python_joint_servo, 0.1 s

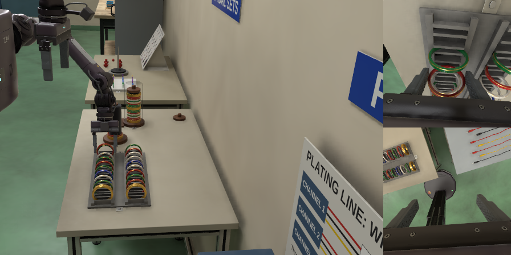R joints -16 146 60 118 -80 60 163, 348 -141 548, 0 0 -100, 0 -100 0, 110. L joints 41 86 -87 96 -37 15 19, 326 405 58, 9 -39 -92, 98 20 1, 68. Torso joints 923. Base. Camera 736 -1193 858, -4 92 -39, 100 6 5
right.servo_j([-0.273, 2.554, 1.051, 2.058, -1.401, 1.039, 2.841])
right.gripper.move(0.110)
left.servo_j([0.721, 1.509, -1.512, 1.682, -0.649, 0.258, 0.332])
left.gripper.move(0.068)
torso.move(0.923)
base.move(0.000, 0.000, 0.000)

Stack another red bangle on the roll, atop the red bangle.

left.servo_j([0.752, 1.585, -1.477, 1.815, -0.701, 0.138, 0.297])
left.gripper.move(0.060)
